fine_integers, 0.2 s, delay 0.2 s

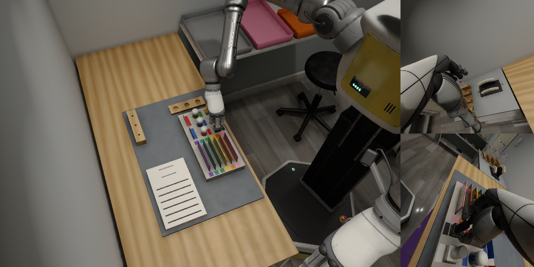R 391 -398 93, 3 2 -100, 46 89 3, 27, tips 15 29 134, 25 72 135, 7 72 135, -11 43 71. L 649 223 557, 0 0 -100, -100 0 0, 104, tips 9 10 133, 25 -112 135, 7 -113 135, -11 -113 131. Base. Camera 920 199 1156, -34 -46 -82, -81 59 0
39079,-39774,9303,7370,30289,366,2661,1506,2927,13413,2526,7200,13495,660,7216,13510,-1065,4349,7113,64853,22285,55657,22215,-22212,-42,10370,877,990,13309,2491,-11247,13484,652,-11255,13531,-1132,-11318,13131,0,0,0

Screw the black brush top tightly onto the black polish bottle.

39046,-39495,9499,-5250,30972,550,2657,1491,2935,13412,2544,7139,13526,674,7228,13513,-1065,4348,7122,64762,22181,55699,22206,-22207,-31,10370,877,990,13310,2491,-11247,13484,653,-11255,13532,-1132,-11318,13131,0,0,0
